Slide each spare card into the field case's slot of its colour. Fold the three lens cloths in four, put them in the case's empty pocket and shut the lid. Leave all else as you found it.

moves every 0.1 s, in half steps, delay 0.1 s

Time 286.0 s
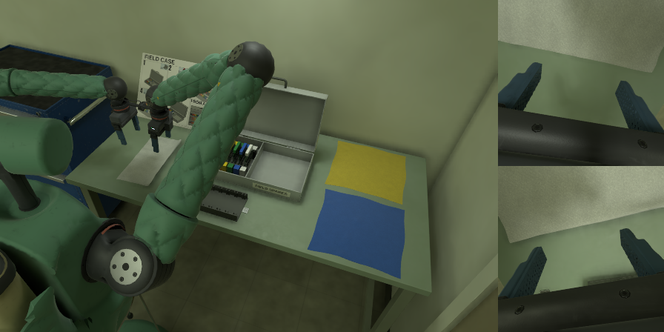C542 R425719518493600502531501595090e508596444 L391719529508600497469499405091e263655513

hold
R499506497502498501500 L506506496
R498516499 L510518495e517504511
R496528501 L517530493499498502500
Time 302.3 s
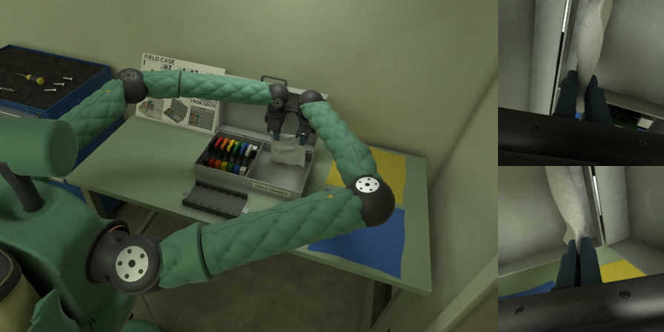C542 R564713515502598518534482592003e574644379 L540713524510598515466517407011e408647506

hold
hold
R497504497502498501500 L495502496503500499500
R495510492504496499500 L494510494505498498500
R493518489507498498500 L493518489508498496500
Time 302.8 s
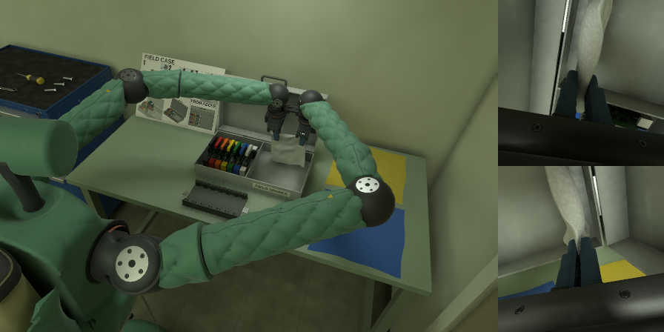C542 R564713515502598519534482592003e575645379 L540713524510598515466518408011e407647506

R492522487508500496500 L494522487510500497500
R491526484510500495500 L491524484511502498500
R492524482512500496500 L490526481510502495500e510508497
R488524479512500496500 L488524479510500495500
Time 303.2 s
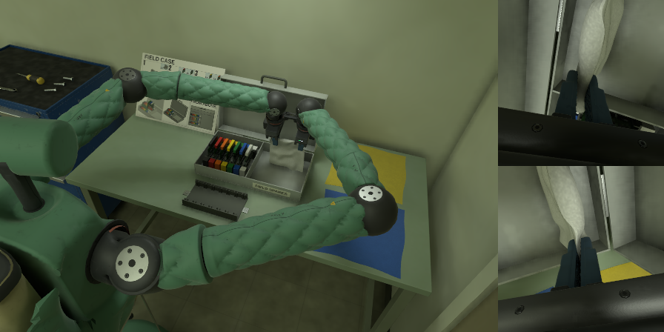C542 R564718513503597524533476592003e576648374 L539718521512597521467524409011e406647507

R488522474512500496500e511540476 L489520477512500496500
R488520474510500495500e511544474 L488518474512500496500
R489520473510502497500e509536476 L489520473510500495500
R488518474511500498500e505522474 L488520474510500497500
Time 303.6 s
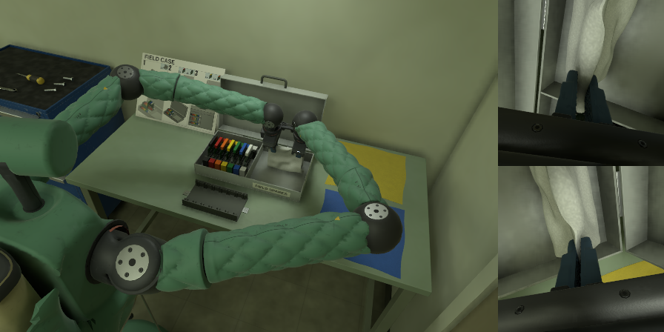C542 R562723508507595532532468589003e578655366 L538723517515594529468533411011e405644507

R487518472512500496500 L487518472510500495500
R489516471512500496500 L487516472510500495500
R487516472510500495500 L487516472510500495500
R489518473510500495500 L489516473511500498500
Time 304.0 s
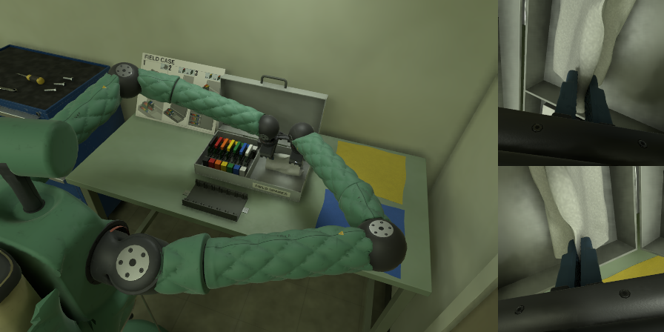C542 R560728503509592539531460586003e579659358 L536728512518591536469540414011e404642507

R487518472510500495500 L489516473511500498500
R489518471511500498500 L487518472510500497500
R487516472511500498500 L487518470510500495500
R487516472510500495500 L487516472510500495500e522500487
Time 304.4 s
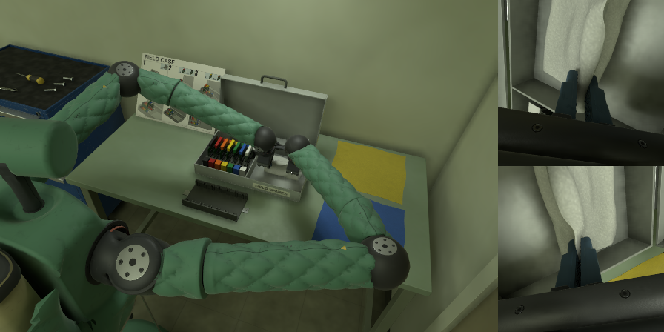C542 R558732497512588546530453583003e580664350 L534732506520588543470547417011e405640506

R487516472510500495500 L489516473510500497500
R490516475510500497500 L490516475510500497500
R491514478510500497500 L489514477510500497500
R492510482 L491510484508500496500
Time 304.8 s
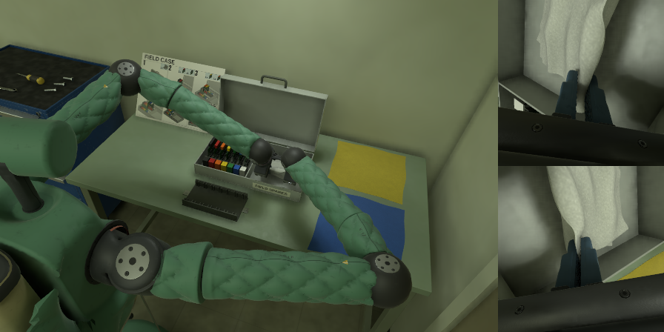C542 R556736492514584552529446579003e580669343 L532736501523584549471554421011e407638504

R492506487505500498500e500522494 L492506487505500498500
hold
hold
hold
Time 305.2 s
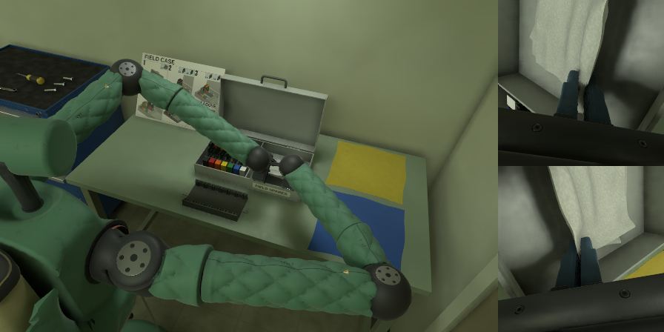C542 R555738489515582555528443577003e579672339 L531738498524582553472558423009e408637503

hold
R496496499500500500519 L498496499500500500518
hold
hold
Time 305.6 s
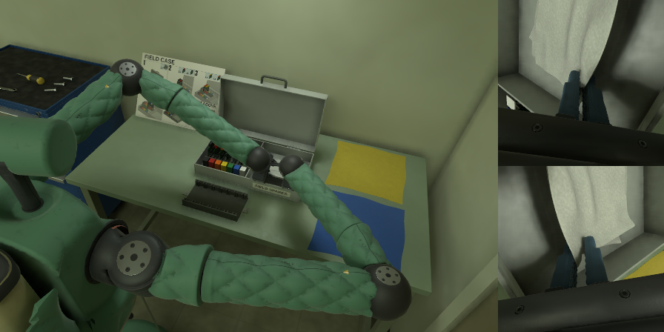C542 R555738489515582555528443577021e579672339 L531738498524582552472558423005e408637503

L497496497
hold
hold
R497496497
R495492492504500499500 L496494492503500499500
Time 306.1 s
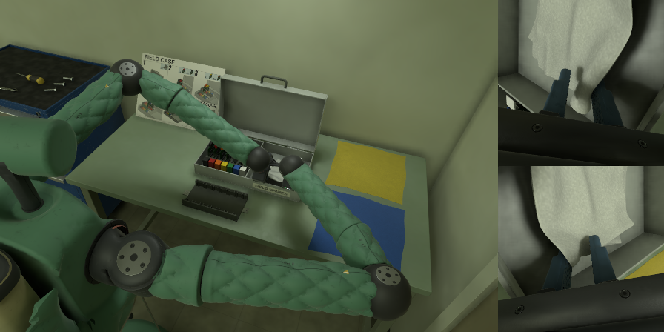C542 R555738489515582555528443577022e579672339 L531738498524582552472558423027e408637503

R493488483507500498500 L493488485505500498500
R491482473505500498500 L489480473505500498500
R489474466503500497500 L486474467
R484464467498500499500 L486464467500500500500
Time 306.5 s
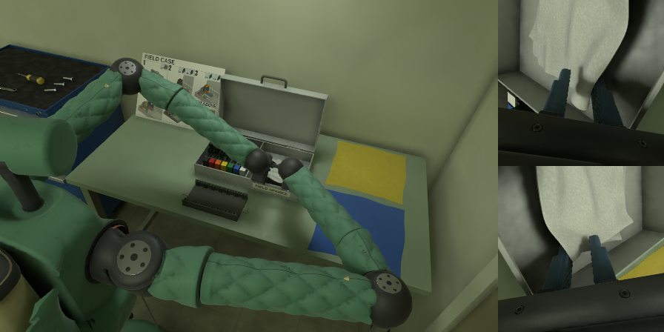C542 R554737486516580558528440575022e579674334 L530737495525580554472560425027e408635502

R486458469493500502500 L486458469493500502500e498488493
R487454472490500505500 L487454472488500504500
R489454473487500506500 L489454473487500506500
R490450475485500505500 L489450477485500505500
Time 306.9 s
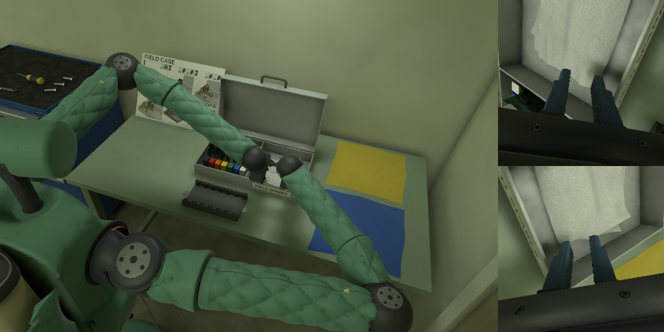C542 R551729480515582555528443578022e578675329 L527729489524582551472556422027e406631501

R491450478483500507500 L489450477483500507500
R493448483481500506500e502476518 L488450481480500508500
R495448485478500507500 L488448485478500507500
R497446486476500508500 L491446490476500506500
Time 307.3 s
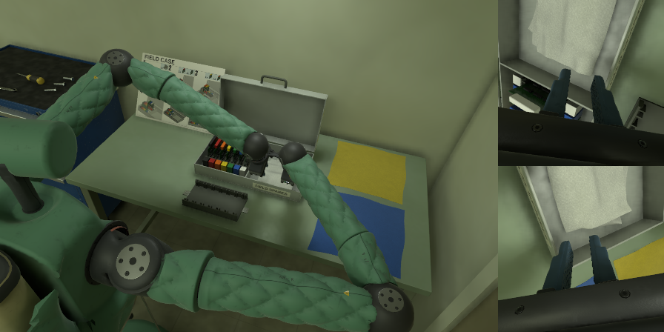C542 R550720475511589545531454583022e578673330 L526720484520589541469546416027e402629503

R497446486476500508500 L491446490476500508500e494514511
R498450489478500507500 L491452490478500509500e500514506
R497456490481500506500 L493458491480500508500e502514505
R497464490483500507500 L495466492485500505500
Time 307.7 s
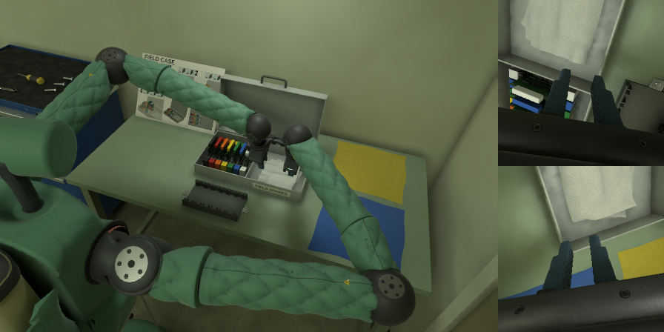C542 R550710473506595530533470589022e578668335 L524710482514595526467530410027e398629506

R496472492488500504500 L494474494490500503500
R496484494493500502500 L495484496493500502500
hold
hold
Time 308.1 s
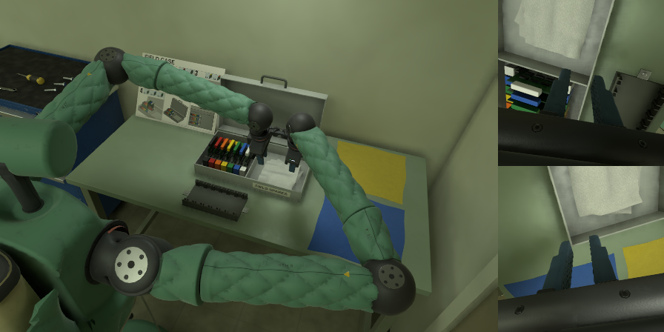C542 R550705472503598522533479592022e579665338 L523705481511598518466521408027e397630507

R498498499
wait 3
R496498501
hold
hold
